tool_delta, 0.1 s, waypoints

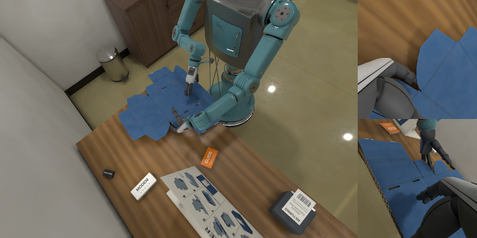R -43 902 683, -1 100 -3, -49 -3 -87, 96, tips 15 -12 123, 21 101 126, 4 106 125. L -166 893 477, -65 21 73, 24 -85 46, 96, tips 15 12 123, 21 -96 126, 4 -106 125. Base. Camera 960, -12 88 46, 99 14 0

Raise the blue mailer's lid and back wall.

R499504470497501479499t500500500i500504498m500500501 L500500500500500501500t500500500i500501500m500500500 B500500500
